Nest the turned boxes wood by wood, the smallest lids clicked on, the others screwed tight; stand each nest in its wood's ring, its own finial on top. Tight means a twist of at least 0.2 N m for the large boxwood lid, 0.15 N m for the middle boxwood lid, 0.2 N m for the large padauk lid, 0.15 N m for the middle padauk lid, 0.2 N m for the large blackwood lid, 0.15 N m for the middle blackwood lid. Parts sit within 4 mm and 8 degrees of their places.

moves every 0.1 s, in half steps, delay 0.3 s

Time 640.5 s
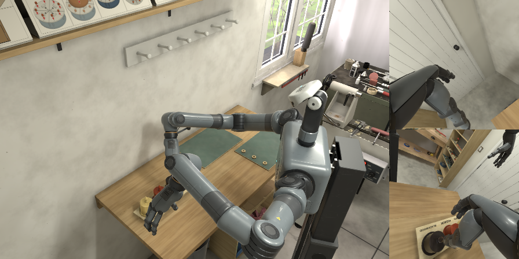C537 R484773543499600501506501400057t517510623i527583625m506584625r487540565e561742588 L476735435501600500575499566096t517513622i529394623m506393625r482393621e548690380

R555504450499492498500
R530506470499494498500
R513504487
hold
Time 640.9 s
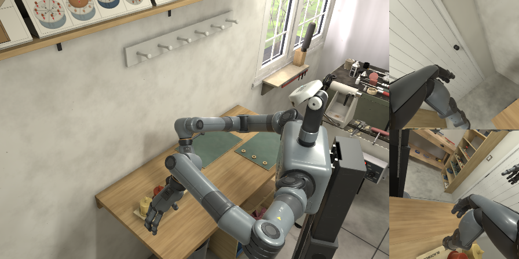C537 R502771528499600502516502401060t517508623i527585625m506585625r487540566e568746591 L476735435501600500575499566096t517513622i529394623m506393625r482393621e548690380

R503500500
hold
hold
hold
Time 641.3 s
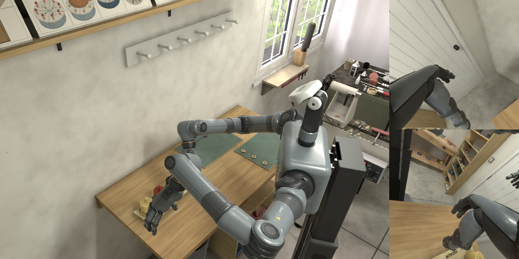C537 R505772525500600502518502402060t517508623i527585625m506585625r487540566e569748591 L476735435501600500575499566096t517513622i529394623m506393625r482393621e548690380

hold
hold
hold
hold
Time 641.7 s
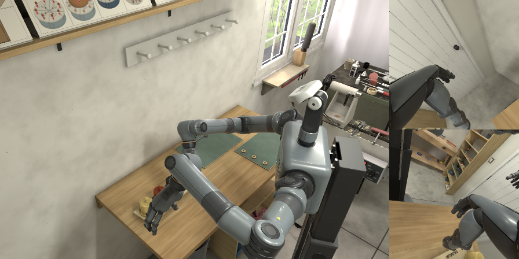C537 R505772525500600501518501402060t517508623i527585625m506585625r487540566e569748591 L476735435501600500575499566096t517513622i529394623m506393625r482393621e548690380

hold
hold
hold
hold
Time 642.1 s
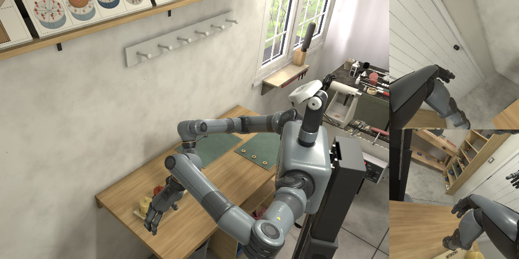C537 R505772525500600501518501402060t517508623i527585625m506585625r487540566e569748591 L476735435501600500575499566096t517513622i529394623m506393625r482393621e548690380

done
